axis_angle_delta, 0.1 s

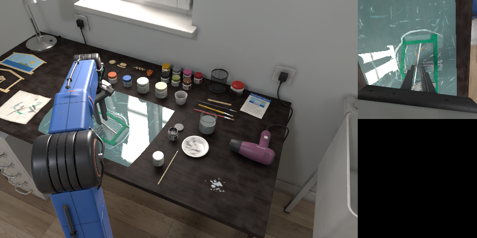R 778 269 33, 0 -1 -100, -96 28 0, 22. Camera 167 -315 881, 64 25 -73, 39 -92 3

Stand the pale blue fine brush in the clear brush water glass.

position: 0.1 0.2 -0.5; rotation: 0.96 0.28 0.00 0.3; gripper: 2.0
